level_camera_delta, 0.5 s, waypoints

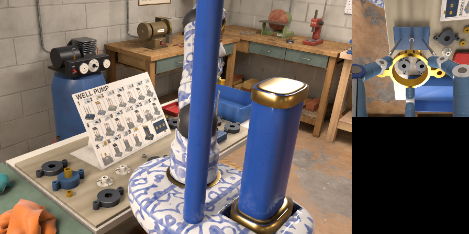R 174 435 1453, 1 100 -1, -33 1 94, 68, tips 0 -42 146, 36 21 146, -37 21 146. Base. Camera 737, 2 40 92, 100 -4 0

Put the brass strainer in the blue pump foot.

R496508497500501500485t500511497i484493496m516491496 B500500500
